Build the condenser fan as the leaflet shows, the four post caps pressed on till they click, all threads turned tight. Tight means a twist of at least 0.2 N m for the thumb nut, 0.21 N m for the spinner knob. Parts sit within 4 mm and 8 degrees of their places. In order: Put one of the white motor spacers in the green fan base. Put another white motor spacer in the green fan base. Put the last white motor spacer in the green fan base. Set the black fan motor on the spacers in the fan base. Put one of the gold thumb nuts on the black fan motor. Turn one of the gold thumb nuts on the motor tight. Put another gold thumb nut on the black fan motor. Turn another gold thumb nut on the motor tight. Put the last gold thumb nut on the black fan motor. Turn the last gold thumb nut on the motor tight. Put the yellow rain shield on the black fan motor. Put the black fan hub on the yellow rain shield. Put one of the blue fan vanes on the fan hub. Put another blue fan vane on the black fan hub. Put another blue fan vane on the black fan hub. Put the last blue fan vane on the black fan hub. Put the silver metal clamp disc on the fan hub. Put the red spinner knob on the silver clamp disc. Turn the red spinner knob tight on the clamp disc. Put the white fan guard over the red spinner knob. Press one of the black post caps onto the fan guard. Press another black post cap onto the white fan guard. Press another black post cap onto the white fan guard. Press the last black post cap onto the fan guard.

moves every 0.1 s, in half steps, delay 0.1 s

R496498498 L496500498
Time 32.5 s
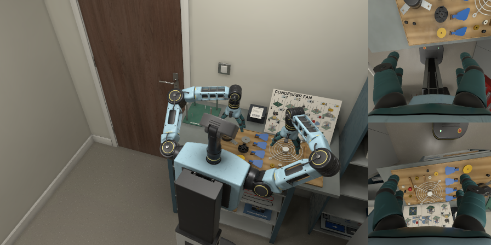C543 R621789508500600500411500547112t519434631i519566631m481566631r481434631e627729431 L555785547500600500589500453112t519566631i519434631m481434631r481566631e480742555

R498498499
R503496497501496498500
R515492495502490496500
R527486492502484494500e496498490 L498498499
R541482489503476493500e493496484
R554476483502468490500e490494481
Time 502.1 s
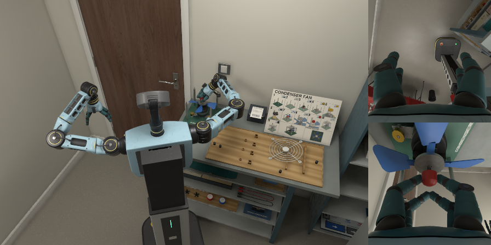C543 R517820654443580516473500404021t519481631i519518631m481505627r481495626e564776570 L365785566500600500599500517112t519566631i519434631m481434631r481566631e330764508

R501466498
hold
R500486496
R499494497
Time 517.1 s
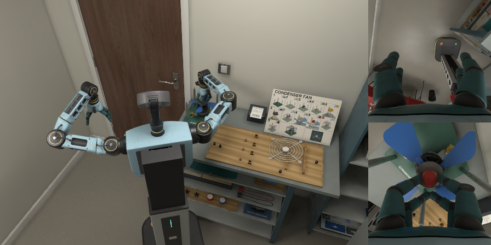C543 R522825649500600500592500539022t519482630i519520631m481506626r481495626e554769579 L365785566500600500599500517112t519566631i519434631m481434631r481566631e330764508

R477498497500652500500
R477498504500652500500
R480498507500652500500
R482498512503652499500
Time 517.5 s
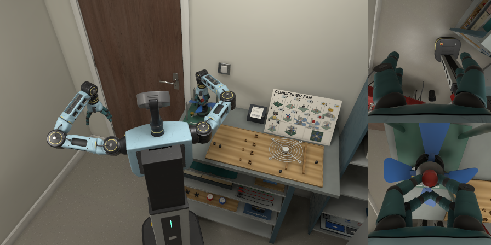C543 R518826649500600499589500455022t519482630i519520631m481506626r481495626e552769580 L365785566500600500599500517112t519566631i519434631m481434631r481566631e330764508

R485498515503652499500e477494514
R491498518501652498500e472492517
R494498519500652500500
R501498520500652500500
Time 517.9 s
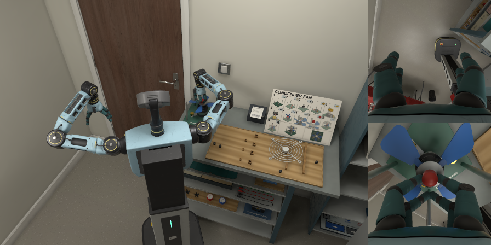C543 R516826652500600500524500403022t519482630i519519631m481506626r481495626e548768583 L365785566500600500599500517112t519566631i519434631m481434631r481566631e330764508

R505498519500652500500
R510498517501652498500
R514498514501652498500
R517498511501652498500
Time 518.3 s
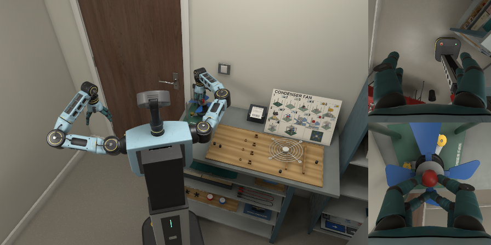C543 R517826656500600500441500419022t519482630i519519631m481506626r481495626e545768584 L365785566500600500599500517112t519566631i519434631m481434631r481566631e330764508

R520496508501652498500
R523496503501652498500
R522496498503650499500e503492499
R523498492502650501500e510492496
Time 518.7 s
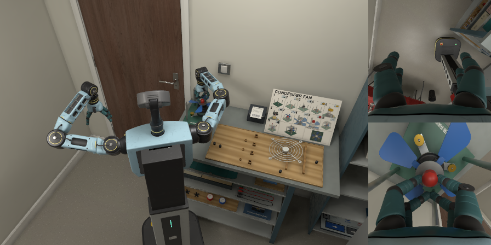C543 R520826658500600500400500492022t519482631i519519631m481506626r481495626e545768585 L365785566500600500599500517112t519566631i519434631m481434631r481566631e330764508

R522498488502652501500e513490495
R518498488500630500500t500512496i500481493m500491495r500509495
R511498489500586500500t500501500i500498500m500499500r500501500
Rt500498500i500502500m500502500r500498500
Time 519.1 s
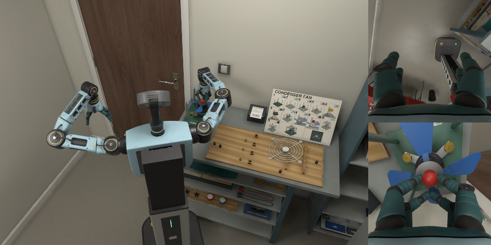C543 R524826656500600500425500566022t519481631i519520631m481506626r481495626e547767583 L365785566500600500599500517112t519566631i519434631m481434631r481566631e330764508

R502498496t500496500i500504500m500504500r500496500
Rt500494499i500506499m500510501r500489501
Rt500494500i500506500m500513503r500486503
Rt500497500i500502500m500513503r500486503
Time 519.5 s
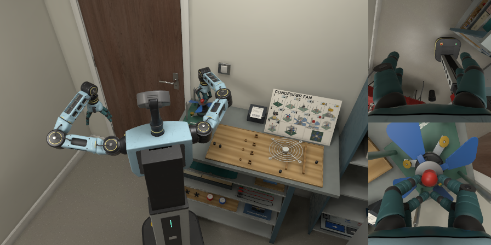C543 R524826656500600500433500574032t518476631i519524631m481512627r481489627e547767583 L365785566500600500599500517112t519566631i519434631m481434631r481566631e330764508

Rm500510503r500490503
Rt500501500r500494502
Rm500504501r500496501
Rr500498501
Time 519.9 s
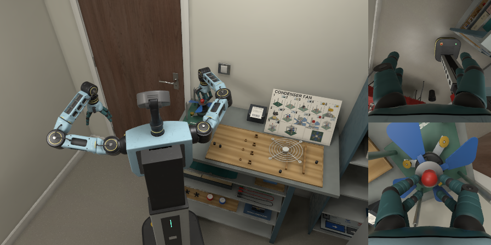C543 R524825656500600500433500574035t518475631i519525631m481524631r481477631e547767583 L365785566500600500599500517112t519566631i519434631m481434631r481566631e330764508

hold
hold
R495498502500452500500
R487498505500404500500
R482498508500366500500
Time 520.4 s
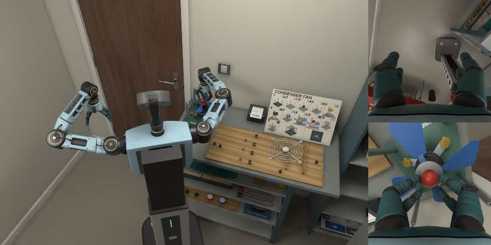C543 R523825657500600500419500558035t518475631i519525631m481525631r481475631e547767583 L365785566500600500599500517112t519566631i519434631m481434631r481566631e330764508

R479500504500354500500
R477498499500350500500
R476500495500350500500
R479498489500348500500
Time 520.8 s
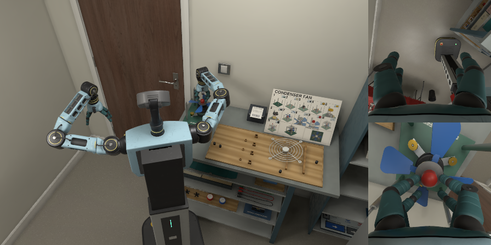C543 R519825657500600500402500478034t518475631i519525631m481525631r481475631e545768585 L365785566500600500599500517112t519566631i519434631m481434631r481566631e330764508

R480500485500348500500
R484498481500348500500
R488498478500348500500
R493498475500350500500e514494493
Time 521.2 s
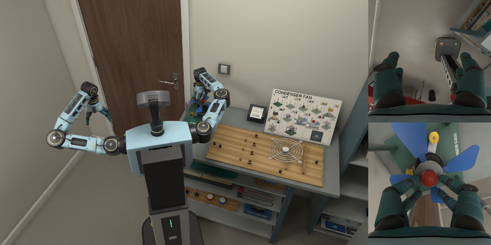C543 R516825655500600500454500411034t518475631i519525631m481525631r481475631e546769584 L365785566500600500599500517112t519566631i519434631m481434631r481566631e330764508

R497500475499350502500e518496488
R502498475499350502500
R506500474500348500500
R512500477500348500500
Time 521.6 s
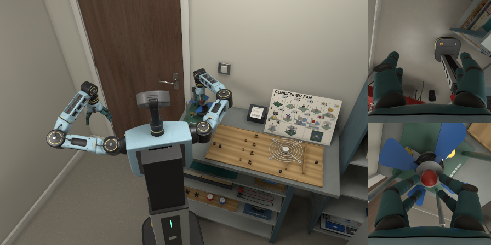C543 R516825651500600500537500407034t518475631i519525631m481525631r481475631e550768582 L365785566500600500599500517112t519566631i519434631m481434631r481566631e330764508

R517500479500348500500
R520498482500348500500
R522498488500350500500
R525498493498350499500
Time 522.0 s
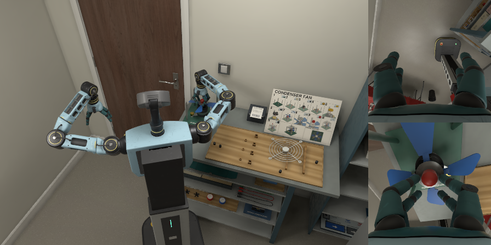C543 R519825649500600500595500468034t518475631i519525631m481525631r481475631e553769579 L365785566500600500599500517112t519566631i519434631m481434631r481566631e330764508

R525498497498350499500
R524500504500348500500e499496502
R523500507499348502500e497498503
R519498512499348502500
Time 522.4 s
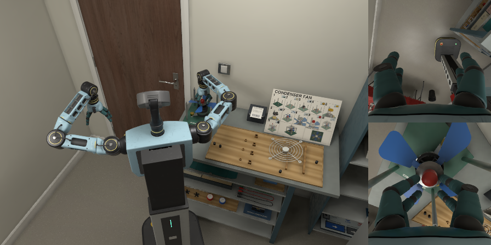C543 R523826649500600500586500551034t518475631i519525631m481525631r481475631e554769579 L365785566500600500599500517112t519566631i519434631m481434631r481566631e330764508

R515498515500348500500
R512500518500348500500
R508500518500356500500t500505500i500495500m500495500r500506500
R503498514500396500500t500511500i500489500m500489500r500512500
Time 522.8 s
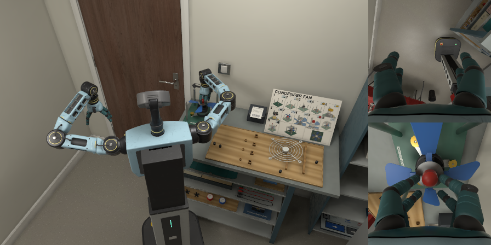C543 R525826652500600499517501598033t518476631i519525631m481524631r481476631e552770580 L365785566500600500599500517112t519566631i519434631m481434631r481566631e330764508

R501498507t500511500i500489500r500511500
Rt500502499i500496499m500496499r500504498
Rt500508496i500485494m500489495r500512494
Rt500516492i500473487m500479489r500521488
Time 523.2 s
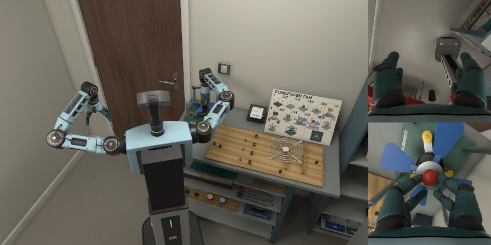C543 R525825653500600500493500600024t519480631i519521631m481515630r481486630e551770581 L365785566500600500599500517112t519566631i519434631m481434631r481566631e330764508

R502500496500508500500t500519491i500469484m500476487r500524486
R500498489500548500500t500521491i500468484m500480489r500519489
R499498482500594500500m500484491r500516491
R494498478500630500500
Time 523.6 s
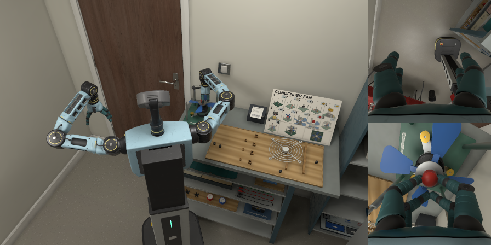C543 R525826652500600500514500599022t518482630i519519631m481506626r481495625e552771580 L365785566500600500599500517112t519566631i519434631m481434631r481566631e330764508

R490498477500644500500t500520492e513494490
R485498479500650500500e507490494
R482498482500650500500
R480498485500652500500
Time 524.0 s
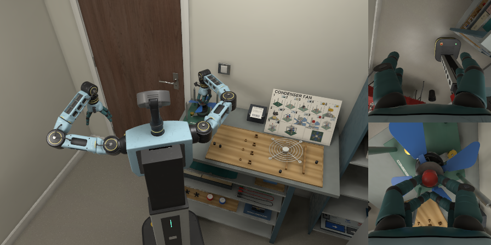C543 R523826649500600500583500556022t518482630i519519631m481506626r481495626e554769579 L365785566500600500599500517112t519566631i519434631m481434631r481566631e330764508

R478498491500652500500
R476498496500652500500
R476498501500652500500
R478498506500652500500
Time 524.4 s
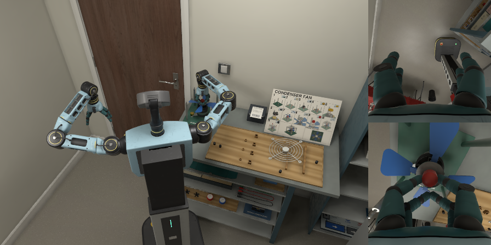C543 R519826649500600500596500473022t518482630i519519631m481506626r481495626e553769580 L365785566500600500599500517112t519566631i519434631m481434631r481566631e330764508

R481498510500652500500
R484498513501652498500e474492515
R489498517501652498500
R492498519503652499500
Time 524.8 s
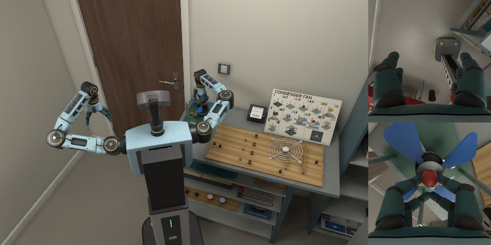C543 R516826651500600499542500409022t518482630i519519631m481506626r481495626e550769582 L365785566500600500599500517112t519566631i519434631m481434631r481566631e330764508

R499498519503652499500
R503498519502652501500
R508498518500652500500
R513498516500652500500
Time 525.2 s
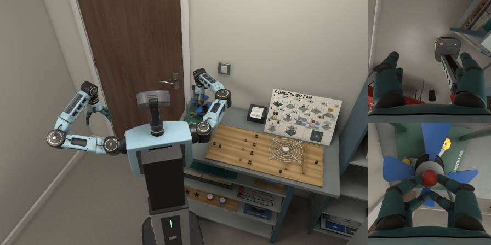C543 R516826655500600500458500409022t518481630i519519631m481506626r481495626e546769584 L365785566500600500599500517112t519566631i519434631m481434631r481566631e330764508

R516498513500652500500
R520498510501652498500
R522498505501652498500e492494503
R524498499501652498500e497490501
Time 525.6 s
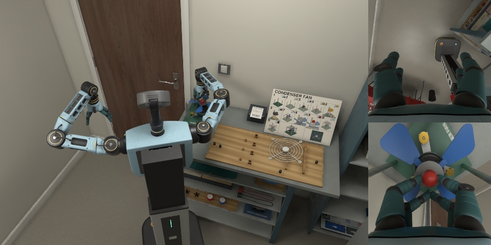C543 R519826658500600500404500473022t518481630i519519631m481506626r481495626e545769585 L365785566500600500599500517112t519566631i519434631m481434631r481566631e330764508

R524498495500652500500
R523498490500652500500
R521498487500644500500t500516494i500476489m500488493r500512493
R513498488500602500500t500505498i500491497m500496498r500504498
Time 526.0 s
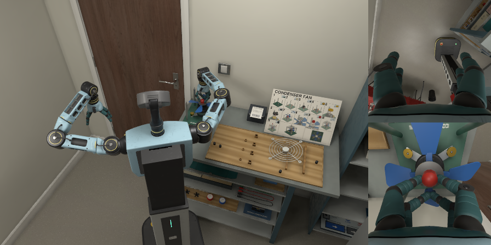C543 R523826657500600500417500555022t518481630i519519631m481506626r481495626e546767584 L365785566500600500599500517112t519566631i519434631m481434631r481566631e330764508

R507498492500556500500t500499500i500501500m500501500r500499500
Rt500497500i500503500m500503500r500497500
R502498496t500495500i500505500m500505500r500495500
Rr500496500
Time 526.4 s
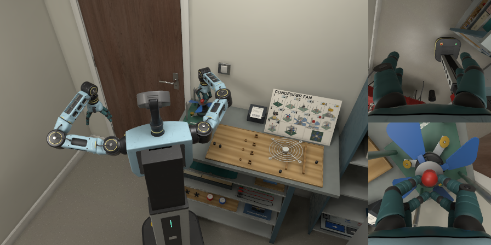C543 R524826656500600500433500574028t518478630i519522631m481509626r481493626e547767583 L365785566500600500599500517112t519566631i519434631m481434631r481566631e330764508

Ri500502500m500504501r500495501
Rt500500501m500509503r500490503
Rt501500501m500511504r500488504
Rm500510504r500489504
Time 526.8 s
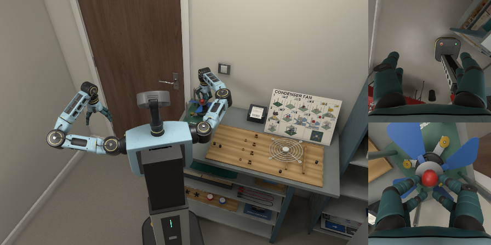C543 R524826656500600500433500574033t518476631i519524631m481517629r481484628e547767583 L365785566500600500599500517112t519566631i519434631m481434631r481566631e330764508

Ri500501500m500507502r500492502
Rt500499500m500505501r500495501
Rr500497501
Rr500498501
hold
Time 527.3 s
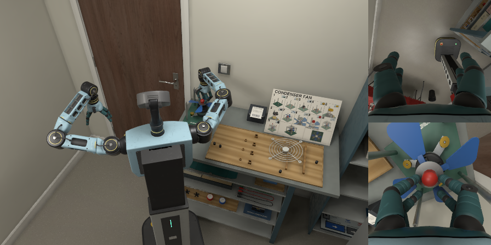C543 R524826656500600500432500574034t519475631i519525631m481524631r481476631e547767583 L365785566500600500599500517112t519566631i519434631m481434631r481566631e330764508

R497498501500474500500
R490498504500430500500
R484498507500386500500
R478498506502362501500
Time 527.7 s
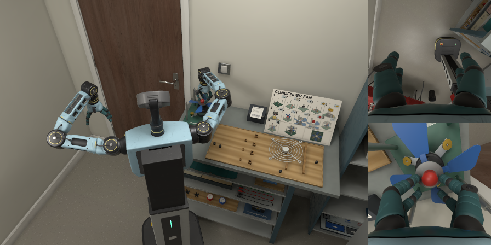C543 R523826657500600499413500550034t519475631i519525631m481525631r481475631e546768584 L365785566500600500599500517112t519566631i519434631m481434631r481566631e330764508

R475498503502352501500
R477500497500350500500
R478500491500348500500
R479500487500348500500
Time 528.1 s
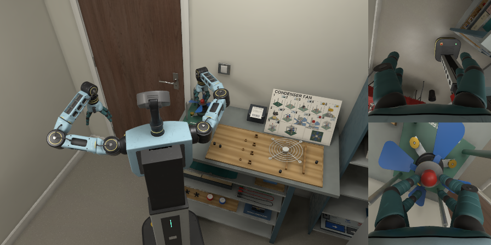C543 R519826657500600500405500468035t519475631i519525631m481525631r481475631e544768585 L365785566500600500599500517112t519566631i519434631m481434631r481566631e330764508

R481498484500348500500
R487498479500350500500e508494497
R490498477500350500500
R495498474500348500500
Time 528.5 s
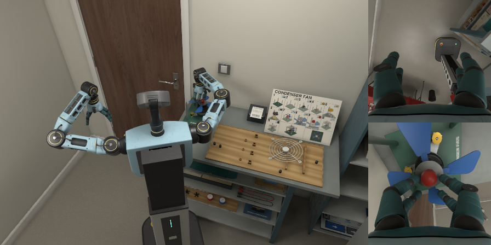C543 R516826655500600500463500407035t519475631i519525631m481525631r481475631e546768584 L365785566500600500599500517112t519566631i519434631m481434631r481566631e330764508

R500500474499348502500
R506500474499348502500
R510500476500350500500
R514498477500350500500
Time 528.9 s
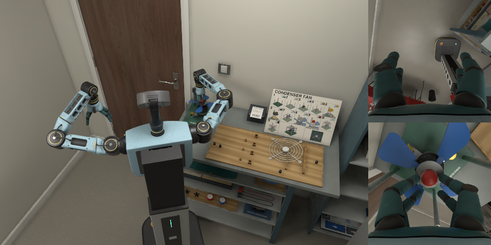C543 R516826651500600500547500412035t519475631i519525631m481525631r481475631e550769582 L365785566500600500599500517112t519566631i519434631m481434631r481566631e330764508

R516498481500348500500
R521498485500348500500
R523500490500348500500
R526500495498350499500e506502496
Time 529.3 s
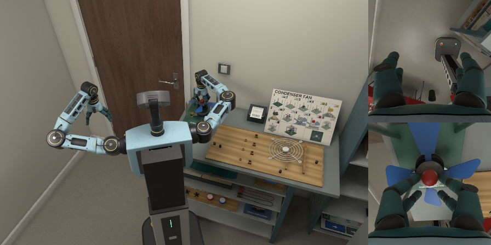C543 R519826648500600500598500479035t519475631i519525631m481525631r481475631e554770579 L365785566500600500599500517112t519566631i519434631m481434631r481566631e330764508

R523500501498348499500e501496498
R524498505500348500500
R520498508499348502500
R518498514499350502500
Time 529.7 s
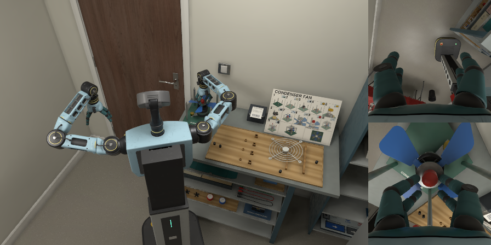C543 R523826649500600500580500560035t519475631i519525631m481525631r481475631e554769579 L365785566500600500599500517112t519566631i519434631m481434631r481566631e330764508

R515498517500350500500
R510500519500348500500
R506500517500374500500t500512500i500489500m500489500r500512500
R503500510500420500500
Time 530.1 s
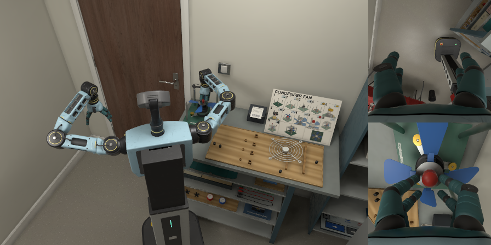C543 R525826653500600499509501600032t519476631i519524631m481524631r481476631e552770581 L365785566500600500599500517112t519566631i519434631m481434631r481566631e330764508

Ri500489500m500489500r500508500
Rt500504497i500492497m500494497r500506497
Rt500512494i500480491m500486493r500515492
Rt500518490i500469484m500478487r500524486
